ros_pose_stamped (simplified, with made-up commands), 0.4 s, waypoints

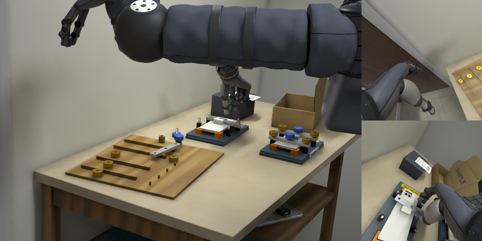R 445 -618 80, 0 -3 -100, -24 -97 3, 27, tips 15 26 124, 23 67 126, 6 67 125, -10 40 66, -22 39 60. L 611 -4 358, 0 0 -100, -100 0 0, 96, tips 15 12 123, 21 -106 124, 4 -106 125, -13 -107 122, -28 -104 102. Base. Camera 72 1142 578, 28 -92 -29, -95 -30 6
right_pose: {position: {x: 0.4449, y: -0.6178, z: 0.0804}, orientation: {x: 0.992, y: -0.123, z: 0.000, w: 0.013}}
right_gripper: {position: 0.0267}
right_thumb: {thumb_x: 0.0150, thumb_y: 0.0258, thumb_z: 0.1245}
right_index: {index_x: 0.0234, index_y: 0.0674, index_z: 0.1257}
right_middle: {middle_x: 0.0060, middle_y: 0.0674, middle_z: 0.1250}
right_ring: {ring_x: -0.0098, ring_y: 0.0403, ring_z: 0.0662}
right_little: {little_x: -0.0215, little_y: 0.0393, little_z: 0.0598}
left_pose: {position: {x: 0.6109, y: -0.0035, z: 0.3575}, orientation: {x: -0.707, y: 0.707, z: 0.000, w: 0.000}}
left_gripper: {position: 0.0960}
left_thumb: {thumb_x: 0.0151, thumb_y: 0.0120, thumb_z: 0.1231}
left_index: {index_x: 0.0211, index_y: -0.1057, index_z: 0.1242}
left_middle: {middle_x: 0.0040, middle_y: -0.1062, middle_z: 0.1253}
left_ring: {ring_x: -0.0125, ring_y: -0.1069, ring_z: 0.1216}
left_little: {little_x: -0.0281, little_y: -0.1044, little_z: 0.1022}
base: {forward: 0.0000, left: 0.0000, turn_left: 0.000}

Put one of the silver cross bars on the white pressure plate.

right_pose: {position: {x: 0.4450, y: -0.6179, z: 0.0479}, orientation: {x: 0.992, y: -0.127, z: -0.002, w: 0.013}}
right_gripper: {position: 0.0269}
right_thumb: {thumb_x: 0.0151, thumb_y: 0.0261, thumb_z: 0.1245}
right_index: {index_x: 0.0236, index_y: 0.0673, index_z: 0.1255}
right_middle: {middle_x: 0.0060, middle_y: 0.0667, middle_z: 0.1245}
right_ring: {ring_x: -0.0098, ring_y: 0.0404, ring_z: 0.0667}
right_little: {little_x: -0.0214, little_y: 0.0394, little_z: 0.0598}
left_pose: {position: {x: 0.6109, y: -0.0034, z: 0.3575}, orientation: {x: -0.707, y: 0.707, z: 0.000, w: 0.000}}
